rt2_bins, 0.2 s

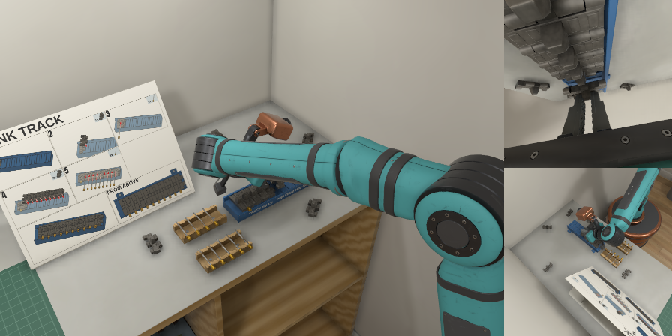R 722 158 65, 23 -75 -61, 95 30 -1, 11. Camera -109 496 824, 73 -24 -64, -32 -95 0

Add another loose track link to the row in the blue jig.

0 128 128 123 128 128 128 255
